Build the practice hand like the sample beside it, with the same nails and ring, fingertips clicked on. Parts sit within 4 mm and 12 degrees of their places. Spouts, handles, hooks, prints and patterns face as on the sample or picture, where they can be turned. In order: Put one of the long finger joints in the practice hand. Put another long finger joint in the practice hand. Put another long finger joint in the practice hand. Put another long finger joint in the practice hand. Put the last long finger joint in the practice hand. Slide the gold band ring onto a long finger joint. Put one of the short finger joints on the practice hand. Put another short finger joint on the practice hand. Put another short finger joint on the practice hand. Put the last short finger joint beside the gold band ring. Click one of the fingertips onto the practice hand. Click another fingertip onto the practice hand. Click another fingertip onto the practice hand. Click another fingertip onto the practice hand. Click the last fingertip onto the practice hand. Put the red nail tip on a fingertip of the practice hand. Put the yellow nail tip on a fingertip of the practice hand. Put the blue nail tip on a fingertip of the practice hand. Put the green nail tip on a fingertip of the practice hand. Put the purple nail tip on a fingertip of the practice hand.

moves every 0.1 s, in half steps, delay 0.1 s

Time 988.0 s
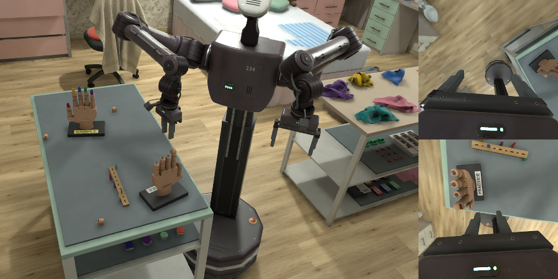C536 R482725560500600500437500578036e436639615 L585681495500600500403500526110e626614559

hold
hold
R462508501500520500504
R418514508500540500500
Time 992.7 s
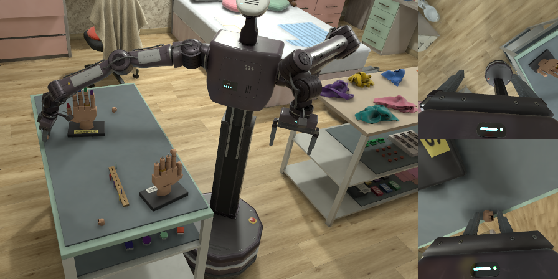C536 R339782612474597499501499400040e427684628 L584682494500600500403500526110e626614559

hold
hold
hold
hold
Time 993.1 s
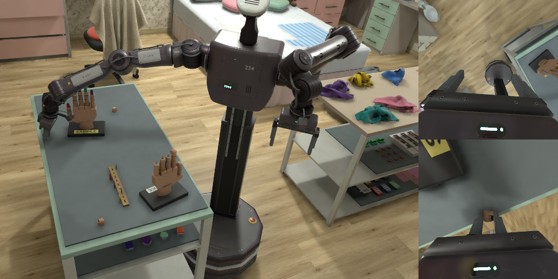C536 R339781612474597499501499400023e427684628 L584682494500600500403500526110e626614559

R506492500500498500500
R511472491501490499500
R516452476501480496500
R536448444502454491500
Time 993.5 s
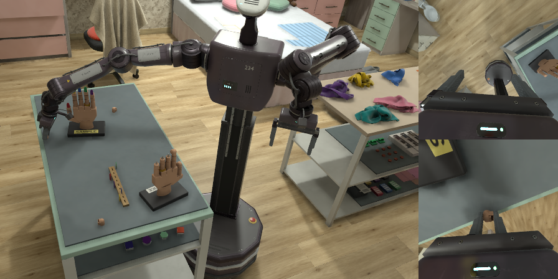C536 R341776609476597498509500400023e427680630 L584682494500600500403500526110e626614559

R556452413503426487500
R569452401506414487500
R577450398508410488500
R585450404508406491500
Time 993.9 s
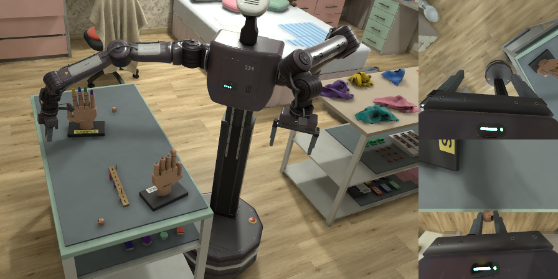C536 R354766588489599491565500424023e426673628 L585682494500600500403500526110e625614559

R591452412508406494500
R596452422507408495500
R600452426505410497500
R605452430504412498500
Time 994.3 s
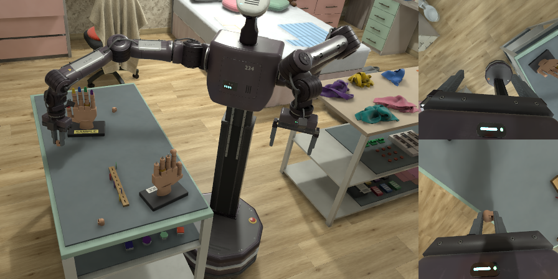C536 R375756570498600492599500485023e426666627 L585682494500600500403500526110e626614559

R607452434503414500500
R611454441503416500500e505474483
R614456446500418500500e505474483
R616458450499420499500e506474481
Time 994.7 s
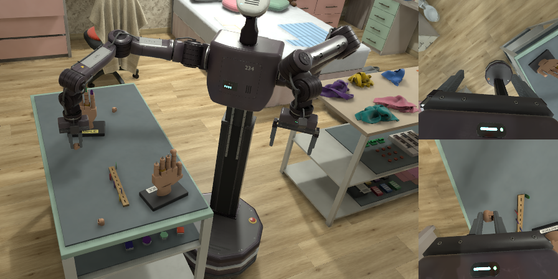C536 R399746555502600494587501549023e427661626 L585682494500600500403500526110e625614559

R619458456497420497500e507476474
R621458460497422495500e508474473
R623460464497426495500e511474467
R626462467498428493500e513474461
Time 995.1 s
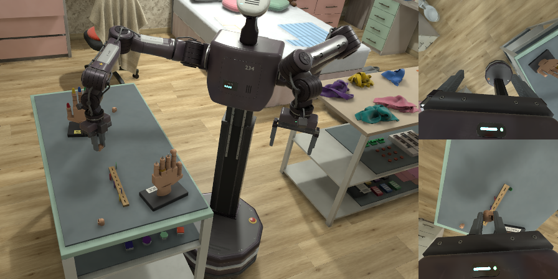C536 R425737546508600495544501590023e428656622 L584682494500600500403500526110e625614559

R629462472499428492500e516474455
R628460477498430490500e520468453
R629462481498434490500e528460447
R629464484501434490500e539450438
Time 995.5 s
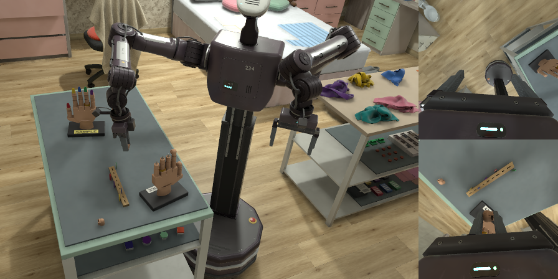C536 R453729540515599501491500600023e433648613 L585682494500600500403500526110e625614559

R628466488504436490500e546452433
R620468491504442490500e547462435
R610472493504448490500e553458440
R581486497504462493500e547466453
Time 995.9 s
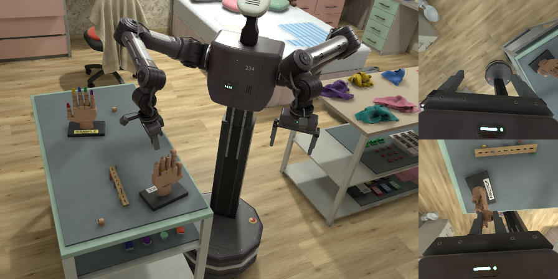C536 R480722538519597512448500585023e443638600 L585682494500600500403500526110e625614559

R551498500502476494500
R524502503501488496500
hold
hold
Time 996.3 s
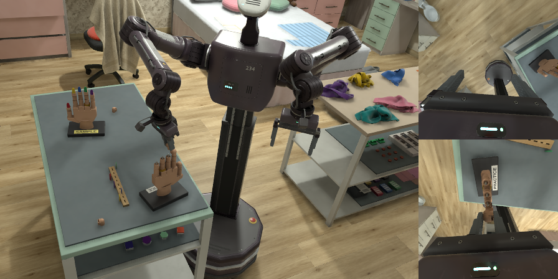C536 R487722537520597516438500578023e447636596 L585682494500600500403500526110e626614559

hold
hold
hold
R500500503
R497500503
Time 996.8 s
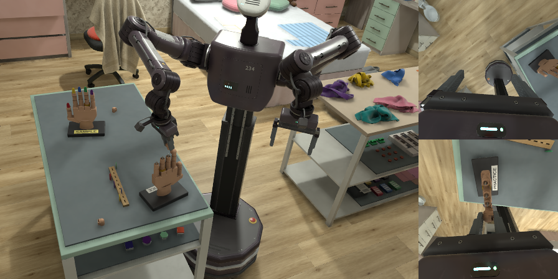C536 R486722537520597516438500578023e446636596 L585682494500600500403500526110e626614559

hold
hold
hold
R500518500
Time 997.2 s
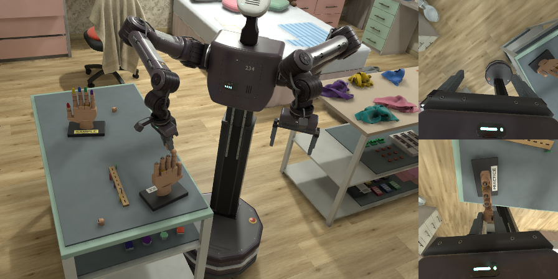C536 R486723538520597516438500578023e446636596 L585682494500600500403500526110e626614559

R500534500
R499530501
R499520501
R500514503
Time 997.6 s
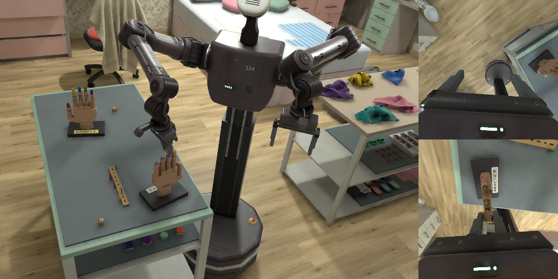C536 R486729537520597516438500578023e446639595 L585682494500600500403500526110e626614559

R500512503
hold
R501508501
hold
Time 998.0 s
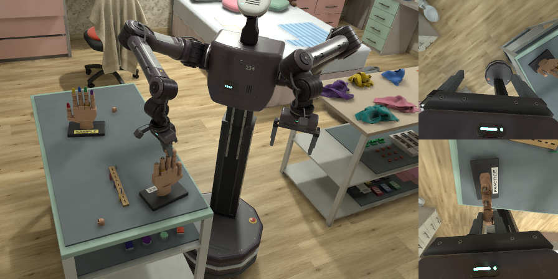C536 R486730537520597516438500578023e446640594 L585682494500600500403500526110e625614559

hold
R501512501
R501520501
R501528501
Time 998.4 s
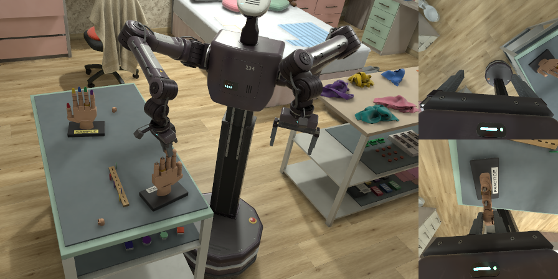C536 R486730537521597516438500579023e446640594 L585682495500600500403500526110e625614559

R501538501
R501536501
hold
hold
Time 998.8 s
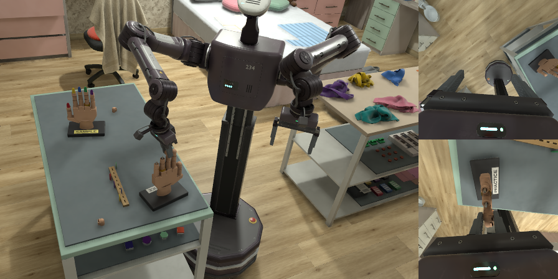C536 R486731537521597516438501579023e446641593 L585682495500600500403500526110e625614558

R501516501
R501504501501500501513
R501502501
R501500501
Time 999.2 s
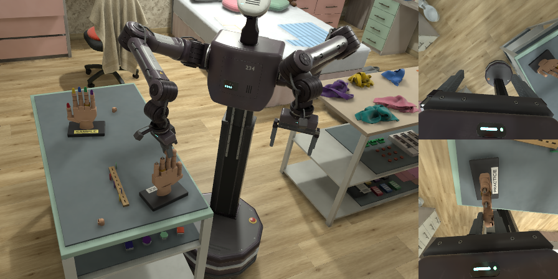C536 R486731537520596517438499579023e446641593 L585682494500600500403500526110e625614558

hold
R501500501497500500500
hold
R502494504
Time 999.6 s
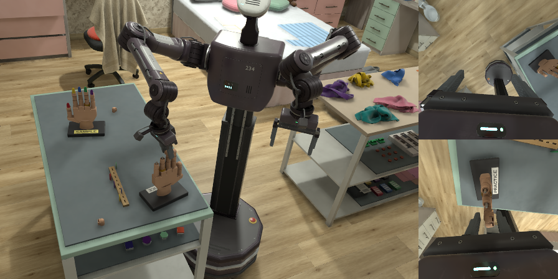C536 R486731537520597516438500578036e445641594 L585682494500600500403500526110e625614559

R502466504
R500442503
R501456501e511476502
hold
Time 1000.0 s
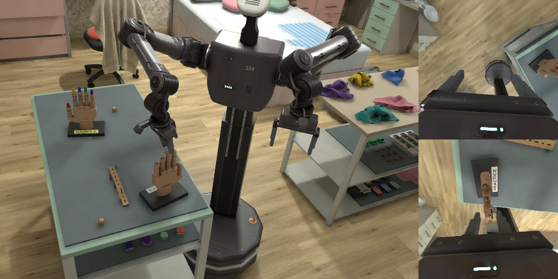C536 R486723537520597516438500579036e446637596 L585682494500600500403500526110e626614559

hold
hold
R500500503
hold
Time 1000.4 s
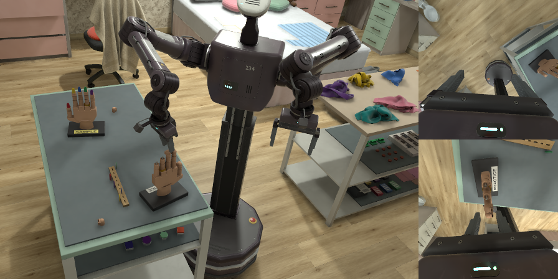C536 R486723537520597516438500579036e446637596 L585682494500600500403500526110e626614559

R500498506
hold
hold
R500500503
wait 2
B502502498
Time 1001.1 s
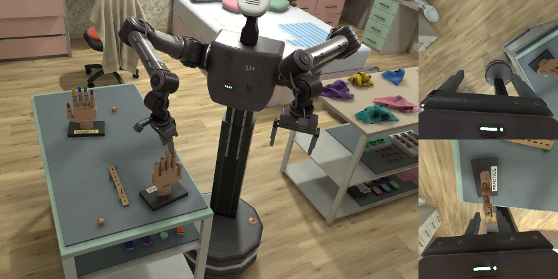C536 R486723537520597516438500579036e446637596 L585682494500600500403500526110e626614559

B507508494
B515517488
B524526482
B532533477
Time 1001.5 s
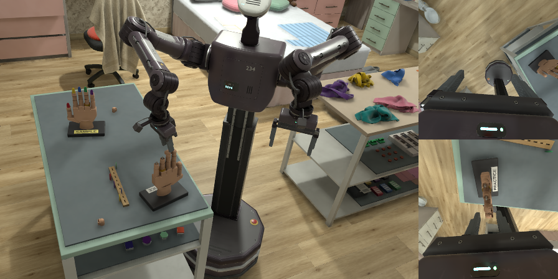C536 R486723535521597515440501580036e450637592 L584681490501600499404501529110e627614549

B537539473
B541543470
B543545468
B543545467
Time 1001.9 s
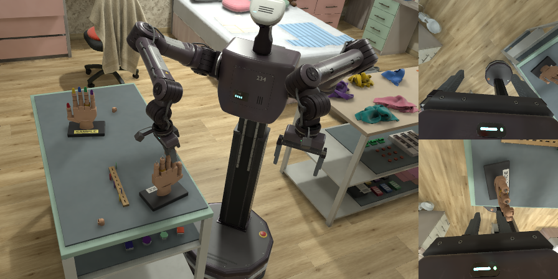C536 R490723519522597514447500585036e459637580 L584682464500600500407500537110e632614520

B542544468
B540542470
B535537473
B529531478
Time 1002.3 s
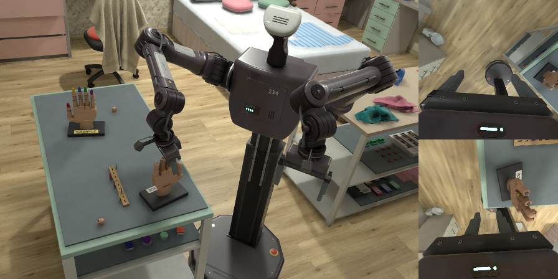C536 R493723503523597511456500590036e467637568 L581682440500600500411500546110e634614492

B522524483
B515516489
B506507495
hold
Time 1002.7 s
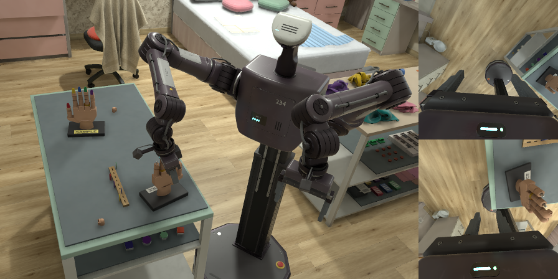C536 R494723495524597510460500592036e470637563 L579682428500600500413500550110e635614481

hold
hold
hold
hold
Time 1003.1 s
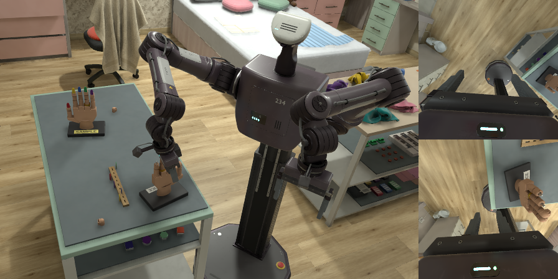C536 R493723497524597510460500592036e470637563 L578681430500600500413500550110e634614481

hold
hold
hold
hold
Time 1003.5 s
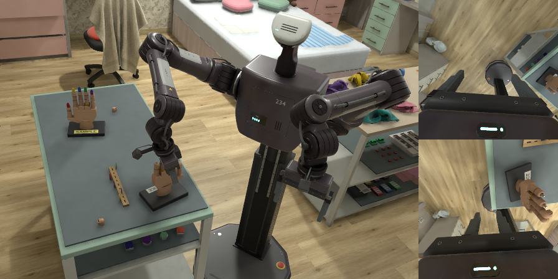C536 R493723496524597510460500592036e470637562 L578682429500600500413500550110e634614481

R469522502497480503504
R436548500496460507500
R418566496495448509500
R408572496493440507500
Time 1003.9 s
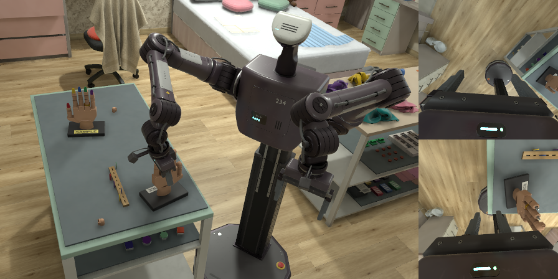C536 R484730496518597513442500582040e471638558 L578682429500600500413500550110e634614481

R402572496491438508500e494544471
R402572499489438509500e483562480
R402574499489438506500e482568484
R402574496488436505500e485568487
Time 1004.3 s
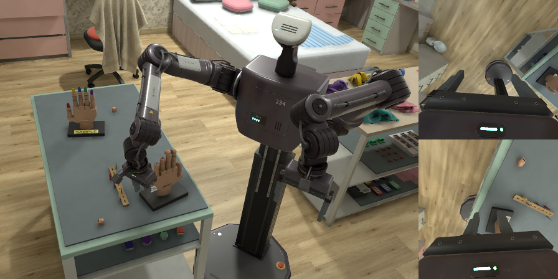C536 R462747494507599512411500546040e468649554 L578682429500600500413500550110e634614481

R403574495488436505500e487572491
R406572494486438504500e491576489
R415568494487442502500e495574488
R423560496489448501500e504570480
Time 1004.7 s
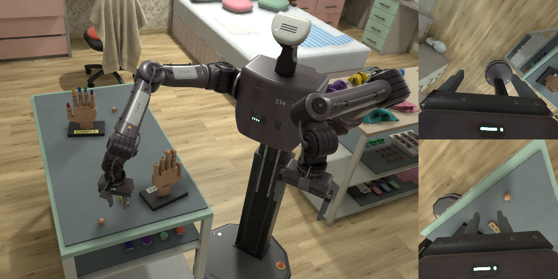C536 R441763493501600505400501500040e466664553 L578682429500600500413500550110e635613481

R443550498492462501500e511556475
R467538498494476500500e514544475
R487516499497488500500e512524481
R499502501e509512490
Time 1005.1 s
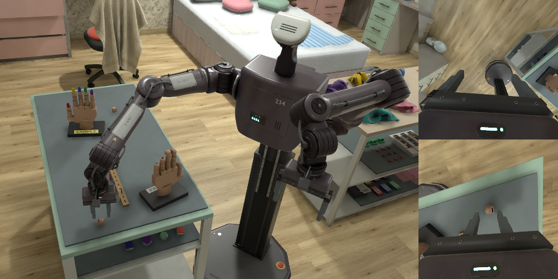C536 R429774492500600501403500475040e467673550 L578682429500600500413500550110e634614481

hold
hold
hold
hold
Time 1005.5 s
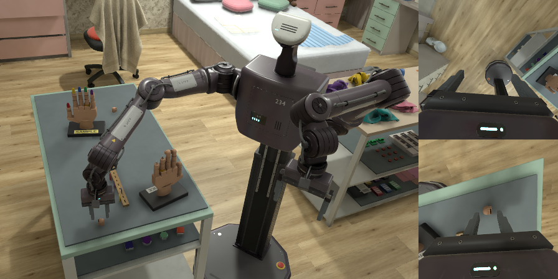C536 R429774492500600500403500474040e467673550 L578682429500600500413500550110e634614481

R506498500
R507498498
hold
R503496503
hold
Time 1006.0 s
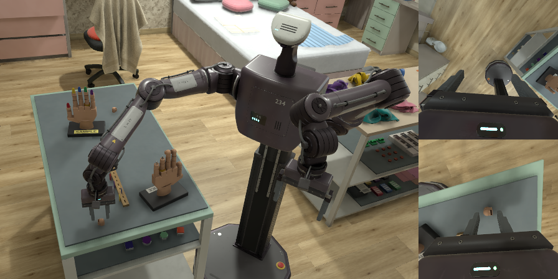C536 R430774491500600500403500474040e468673549 L578682429500600500413500550110e634614481

hold
R503518505
R505536507
R503536505
R503526503499500501460
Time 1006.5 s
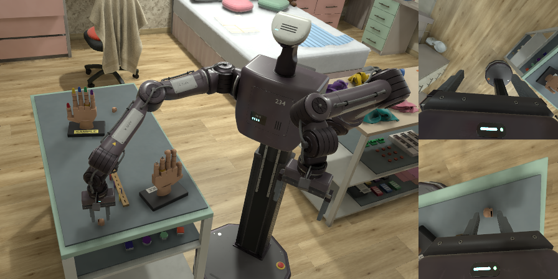C536 R430779492500600500403500474040e469677548 L578682429500600500413500550110e634614481

R506514502
R503502503500500500500
R503496503
hold
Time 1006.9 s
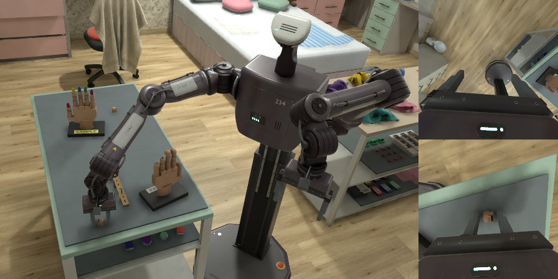C536 R430782491500600500403500474027e469678547 L578682429500600500413500550110e634614481

hold
R503492503
R514470502500504500500
R530448500500508500500
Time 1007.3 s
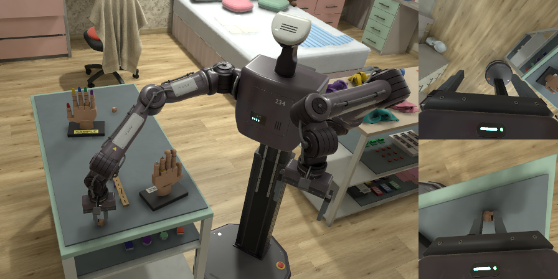C536 R430781492500600500403500475023e468676549 L578682429500600500413500550110e634614481

R564438498500514500500
R593434494500522500500
R606432492500526500500
R610432491501526499500
